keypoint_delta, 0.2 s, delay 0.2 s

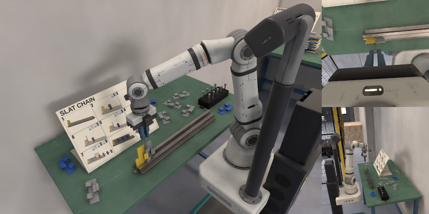R -102 597 644, 1 100 -1, 73 0 68, 11. Base. Camera 782, -4 58 81, 100 6 0

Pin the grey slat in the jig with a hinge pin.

R500541500508500507492500493 B500500500
